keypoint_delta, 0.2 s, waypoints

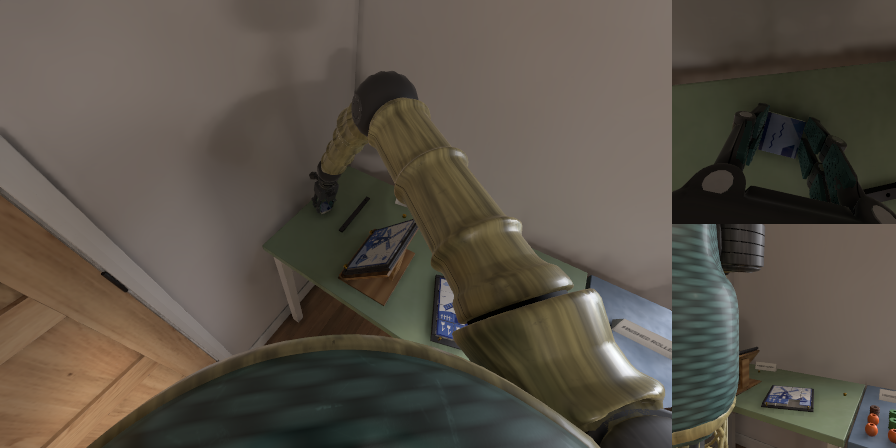R -54 845 808, -14 97 22, 86 1 51, 49. Camera 882, 0 77 64, 100 0 0

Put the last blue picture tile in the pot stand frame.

R507466493505501502494501497
